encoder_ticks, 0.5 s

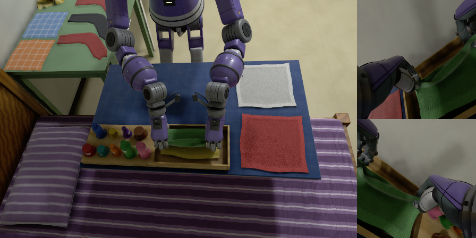R joints 68 1 -58 52 15 -56 47, 629 19 70, 3 0 -100, 100 6 3, 1, tips 15 44 122, 18 60 125, 4 60 125, -13 54 122. L joints 55 22 -32 67 24 -56 18, 628 203 71, 3 0 -100, -100 5 -3, 1, tips 17 -43 123, 22 -59 126, 4 -58 125, -13 -53 122. Torso joints 497. Base. Camera 1056 237 992, -50 -17 -85, -10 99 -13
2821,2062,1390,2635,2217,1407,2578,1,15,44,122,18,60,125,4,60,125,-13,54,122,2672,2298,1686,2810,2323,1413,2255,1,17,-43,123,22,-59,126,4,-58,125,-13,-53,122,497,0,0,2048

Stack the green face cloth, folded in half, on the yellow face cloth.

2879,2009,1338,2463,2292,1502,2559,0,19,67,110,20,42,118,5,51,121,-13,54,122,2719,2261,1677,2689,2334,1459,2216,0,19,-68,109,20,-41,118,4,-49,121,-13,-54,122,497,0,0,2048
